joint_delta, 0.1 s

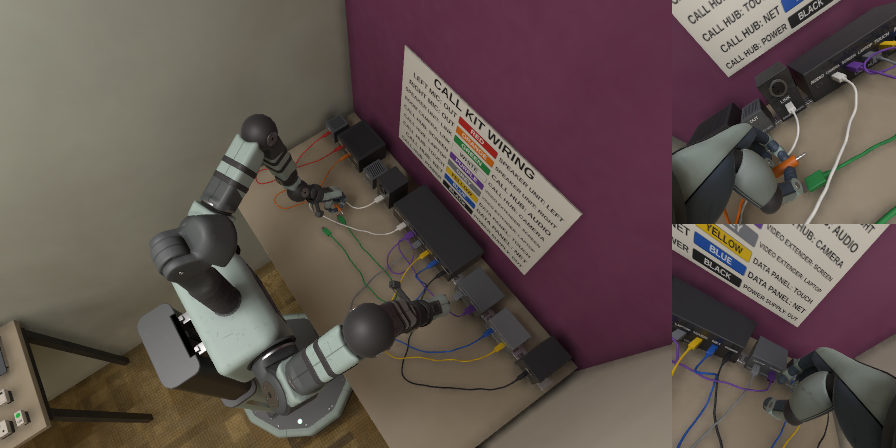R joints 147 8 1 130 6 23 18, 481 -218 209, 9 21 -97, 94 -33 1, 12, tips 12 22 104, 12 57 105, 6 37 62, -8 34 55. L joints 117 22 -6 117 -23 33 -17, 469 237 66, 3 -30 -95, -99 -13 1, 2, tips 14 -26 90, 16 -45 92, 6 -38 53, -9 -36 47. Torso joints 808. Base. Camera 185 -386 1411, 16 39 -91, 83 -55 -9

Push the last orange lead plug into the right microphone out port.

R500500500501500500500501t500500500i500500500m500500499r500500500 L501465563490689553755498t502489495i503512492m500500500r500500500 B500500500
